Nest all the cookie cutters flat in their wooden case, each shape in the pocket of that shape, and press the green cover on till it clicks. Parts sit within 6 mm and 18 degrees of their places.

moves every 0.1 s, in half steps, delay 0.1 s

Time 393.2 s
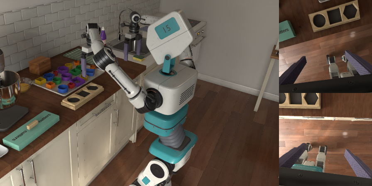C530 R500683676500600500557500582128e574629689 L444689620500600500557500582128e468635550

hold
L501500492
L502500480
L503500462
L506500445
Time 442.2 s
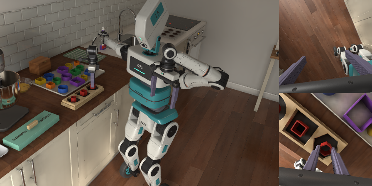C530 R434746684500600500496500600035e442681759 L542683542500600500433500574128e609650550

R500510500
R500506500
hold
hold
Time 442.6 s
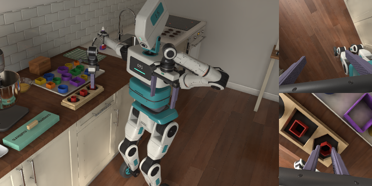C530 R434748684500600500496500600035e442681759 L542683542500600500433500574128e609650550

R500500500500500500519
hold
hold
hold
R500494500
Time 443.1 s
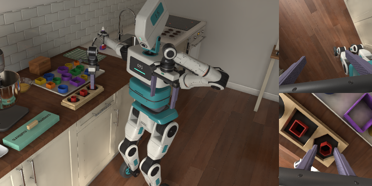C530 R434748684500600500496500600054e442681759 L542683542500600500433500574128e609650550

R500482500
R493468509500502500500
R484458525
R474458550500504500500e545492533
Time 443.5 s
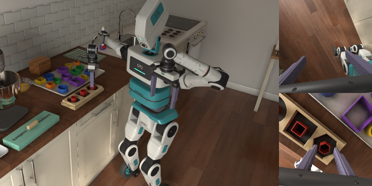C530 R433743685500600500497500600054e443681759 L542683542500600500433500574128e609650550

R466470575500506500500e570490547
R467484593500508500500
R476494602500508500500
R484498606502508500500
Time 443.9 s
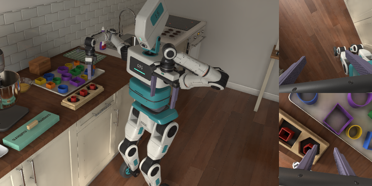C530 R426737703500600499501501600054e457678768 L542683542500600500433500574128e609651550

R486500605502508500500e588492527
R486500603502508502500e582496520
R488500603502508502500e571498512
R488500605502508500500e563498509
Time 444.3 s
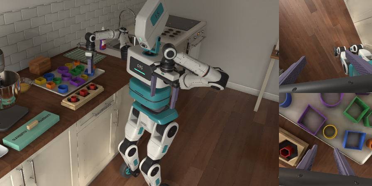C530 R423737725500600499507501600054e478675775 L542683542500600500433500574128e608651550

R490500605502508500500e555500506
R490500605502508500500
R490500605502508500500
R492504605502508500500
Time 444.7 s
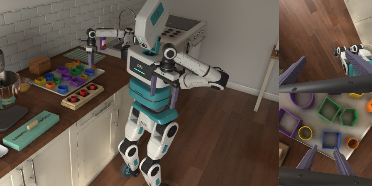C530 R421737749500600499513501599054e490675776 L542683542500600500433500574128e609650550

R492510603502508502500
R493518591502506502500
R495528567502504500500e506514502
R497530540502504500500
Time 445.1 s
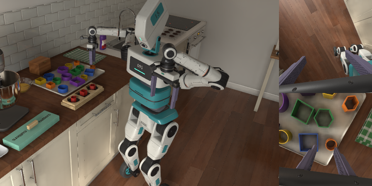C530 R420740769500600499518501598054e495675776 L542683542500600500433500574128e609650550

R497524518
R498516506
hold
hold
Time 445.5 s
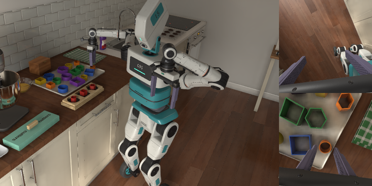C530 R420745773500600500520500598054e495677776 L542683542500600500433500574128e609651550

hold
hold
R500508500
R502518500
R502528500
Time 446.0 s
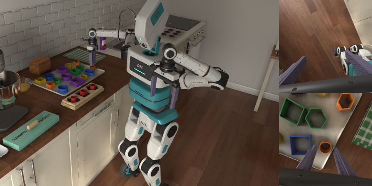C530 R420745773500600500520500598054e494677776 L542683542500600500433500574128e608650550

R500532500
R500526500
R500514500
R500506500
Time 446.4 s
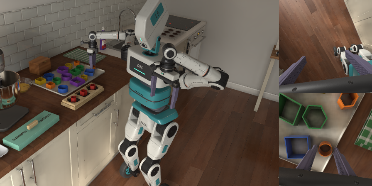C530 R420751773500600500520500598054e494679776 L542683542500600500433500574128e608650550

hold
hold
hold
R500500498500500500484
hold
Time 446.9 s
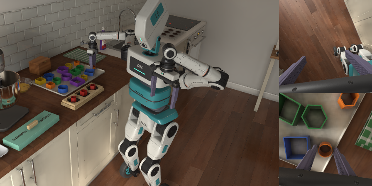C530 R420752773500600500520500598054e494679776 L542683542500600500433500574128e608650550

R500500500
hold
hold
hold
R500492500500500500492
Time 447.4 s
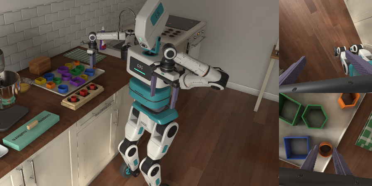C530 R420752773500600500520500598043e494679776 L542683542500600500433500574128e608650550

R500478500
R500458498
R500440494
R500432474500502500500e494486498
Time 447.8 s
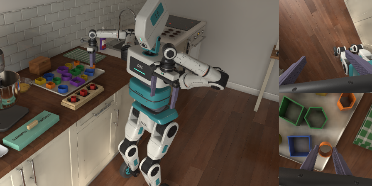C530 R420746773500600500520500598043e495677776 L542683542500600500433500574128e608650550

R495436440500504500500
R493454414500506500500
R492476400500506498500
R492492392498506498500
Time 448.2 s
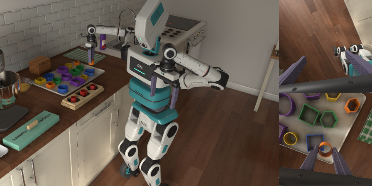C530 R419734759500600501523499597043e492674776 L542683542500600500433500574128e609650550

R492498392498506500500
R492500392498506500500e446506496
R492500392498506500500
R492500392498508500500
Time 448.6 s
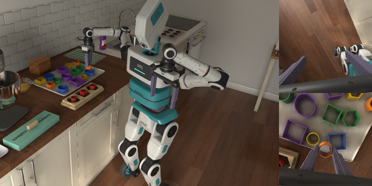C530 R417733735500600501527499596043e482673775 L542683542500600500433500574128e608650550

R492500392498508500500
R492500392498508500500
R492500392498506500500
R492502392498506500500
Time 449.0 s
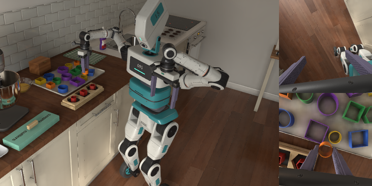C530 R415733712500600501533499594043e464674771 L542683542500600500433500574128e609650550

R492500392498508500500
R492500392498508500500
R492500392500508500500
R492500392500508500500
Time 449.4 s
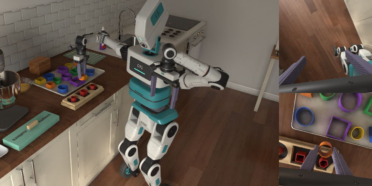C530 R413733688500600500538500592043e442680759 L542683542500600500433500574128e609650550

R492500392498506500500e425536408
R492500392498506500500e436526405
R492500392498506502500e446520400
R492502392500506502500e454510397
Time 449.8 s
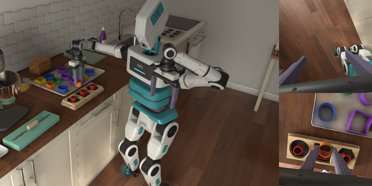C530 R411733664501600500543499590043e424688737 L542683542500600500433500574128e609650550

R492504392500506500500e464498405
R493508406498504500500e476484420
R494516428e485486441
R496520454498502502500
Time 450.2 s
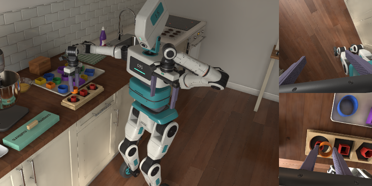C530 R409735643501600501546499589043e416688716 L542683542500600500433500574128e609650550

R496518478
R498514496
hold
hold
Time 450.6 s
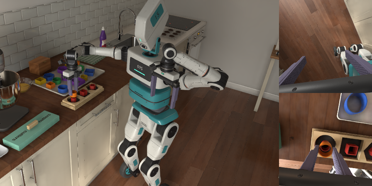C530 R409738639500600500547500588043e415689711 L542683542500600500433500574128e608651550

R500500500
hold
R500502500 Le502494506
R500508498
R502512498
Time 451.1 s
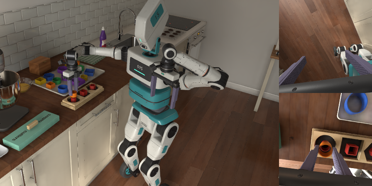C530 R409738638500600500547500588043e415689711 L542683542500600500433500574128e608651550

R500512500
R500510500
R500510500
R500512500
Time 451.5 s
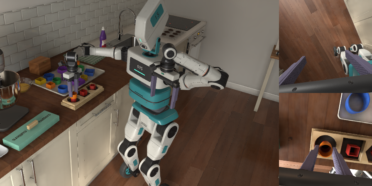C530 R409741638500600500547500588043e415690711 L542683542500600500433500574128e608650551

R500512500
R500512500
R500510502
R500510502
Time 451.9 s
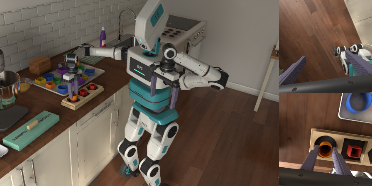C530 R409744638500600500547500588043e415691711 L542683542500600500433500574128e608650551

R500510500
R500512498
R500512498
R500512500
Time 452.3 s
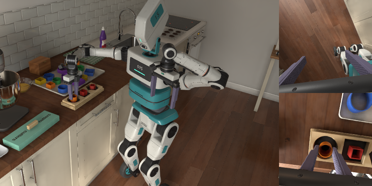C530 R409746638500600500547500588043e415692712 L542683542500600500433500574128e608650551

R500510502
R500506502
R500502500
hold
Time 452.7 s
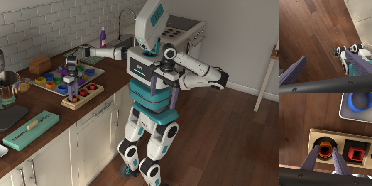C530 R409748638500600500547500588043e415693712 L542683542500600500433500574128e608650551

hold
R500500500500500500510
R500500500500500500508
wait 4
R500496500
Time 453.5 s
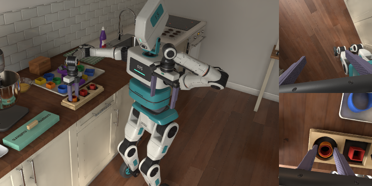C530 R409748638500600500547500588051e415693712 L542683542500600500433500574128e608650551

R500482500
R492466505
R477456520
R459458539
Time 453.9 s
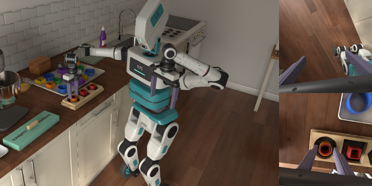C530 R408743639500600500547500588051e415691712 L542683542500600500433500574128e608650551

R438470559
R423484572
R420494575
R420500575e513492543
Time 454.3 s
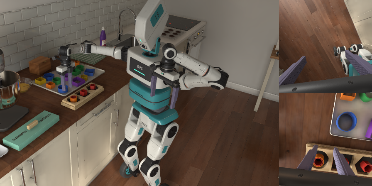C530 R394737653500600500547500588051e417689720 L542683542500600500433500574128e608650551

R420500577e513490537
R418500577e508492523
R418502577
R420504575
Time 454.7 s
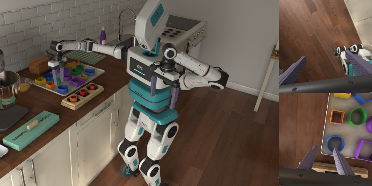C530 R376737669501600500547500588051e419687728 L542683542500600500433500574128e609650551

R422508574
R429516566
R446528550
R464534531
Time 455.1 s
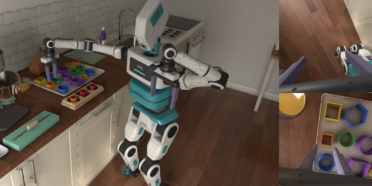C530 R360740685501600500547500588051e420687728 L542683542500600500433500574128e609650551

R483528513
R494516502
R498508500
hold
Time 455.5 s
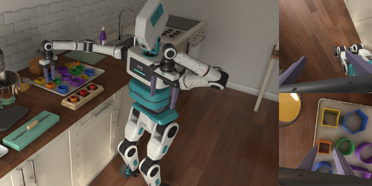C530 R357745688500600500547500588051e419689727 L542683542500600500433500574128e609650551

R500500500
hold
R500502498500500500503e502492502
R502510494
R503520492
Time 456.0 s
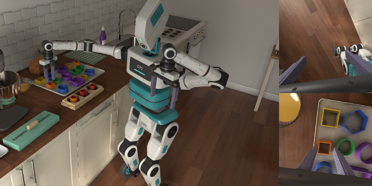C530 R357745688500600500547500588051e419688727 L542683542500600500433500574128e609650551

R504530496
R500530498
R500522500
R500512500
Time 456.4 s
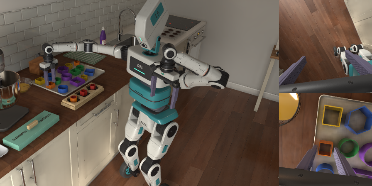C530 R357751687500600500547499588054e420689728 L542683542500600500433500574128e609650550

R500504500
hold
R500500500
hold
R500500500500500500483
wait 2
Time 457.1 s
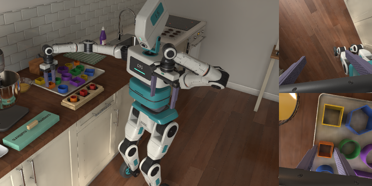C530 R357752687500600500547500588054e420690728 L542683542500600500433500574128e609650550

hold
hold
hold
R500496500500500500491
R500484500
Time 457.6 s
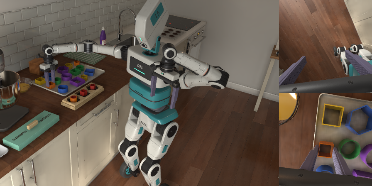C530 R357752687500600500547500588044e420690728 L542683542500600500433500574128e609650550

R500466500
R504446498
R515436493
R541434485
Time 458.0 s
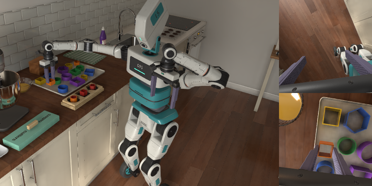C530 R358743686500600500547500588044e420688728 L542683542500600500433500574128e609650550

R564444475
R582466469
R592484465
R594496465
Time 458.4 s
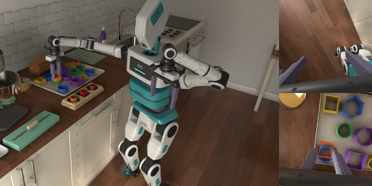C530 R372733680499600501547500588044e422686733 L542683542500600500433500574128e609650550

R595500464
R595502462e507494517
R595504462
R595502462
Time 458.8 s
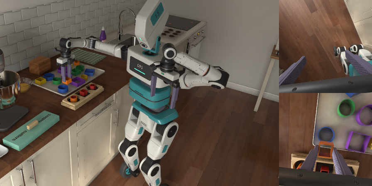C530 R393733672499600501547500588044e424686737 L542683542500600500433500574128e609649550

R595502462
R593504463
R586510465
R568518473
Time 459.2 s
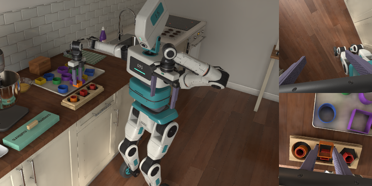C530 R413733665499600501547500588044e424686737 L542683542500600500433500574128e609650550

R547522480
R523520490
R508516497
R502508500
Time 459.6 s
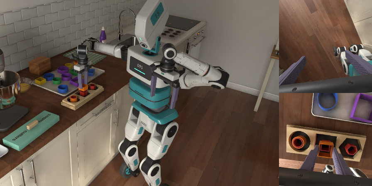C530 R421737661500600500547500588044e422687734 L542683542500600500433500574128e609650550

hold
hold
R500502500
R500506500
R500510500
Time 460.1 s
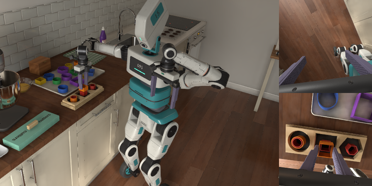C530 R421738661500600500547500588044e423687734 L542683542500600500433500574128e609650550

R498510500
R500510500
R500512500
R500512500
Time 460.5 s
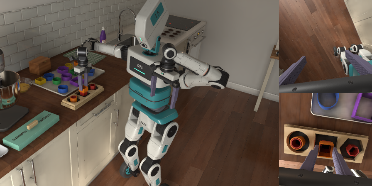C530 R421741661500600500547500588044e423688735 L542683542500600500433500574128e609650550

R500510500
R500510500
R500512502
R500512502
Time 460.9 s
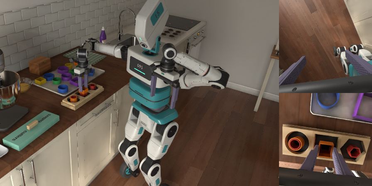C530 R421743661500600500547500588044e423688735 L542683542500600500433500574128e609650550

R500512500
R500512498
R500510500
R500510500
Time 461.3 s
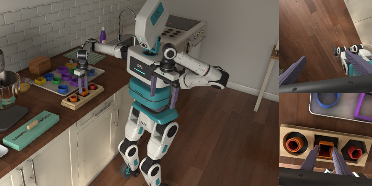C530 R421746661500600500547500588044e423689735 L542683542500600500433500574128e609650550

R500512500
R500508500
hold
hold
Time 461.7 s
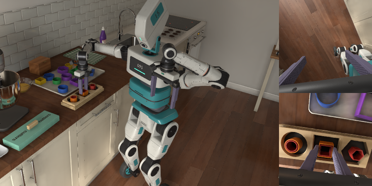C530 R421748661500600500547500588044e423690736 L542683542500600500433500574128e609650550

R500500500500500500510
hold
hold
hold
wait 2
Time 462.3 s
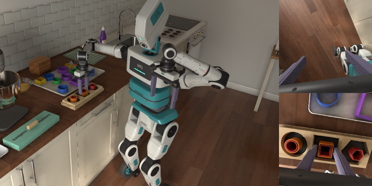C530 R421748661500600500547500588054e423690736 L542683542500600500433500574128e609650550

R500496500
R500484500
R498470504
R494460523
R486458547
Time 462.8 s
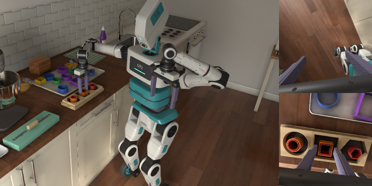C530 R421744662500600500547500588054e423689736 L542683542500600500433500574128e609650550

R478468574
R473482592
R472492599
R472498599
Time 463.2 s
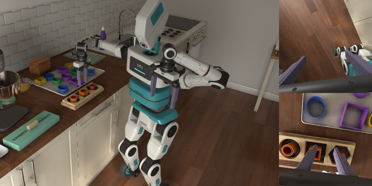C530 R417737676500600500547500588054e432685749 L542683542500600500433500574128e609650550

R472500599e569484565
R470500601e569490555
R470500601
R470500599
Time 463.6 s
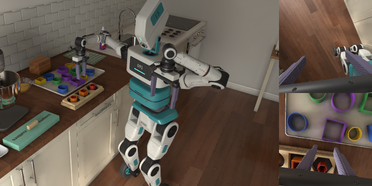C530 R410737698500600500547500588054e447681763 L542683542500600500433500574128e609650550

R470500599
R472500599
R472500601
R470500599e535498515
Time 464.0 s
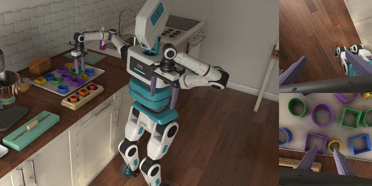C530 R404737720500600500547500588054e460678770 L542683542500600500433500574128e609650550

R470500599e525502510
R470500599
R470500599
R472500601
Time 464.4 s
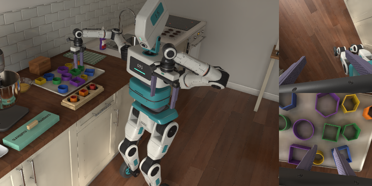C530 R397737742500600499547500588054e466678772 L542683542500600500433500574128e609650550

R472500601
R470500599
R468502597
R468504597502498502500
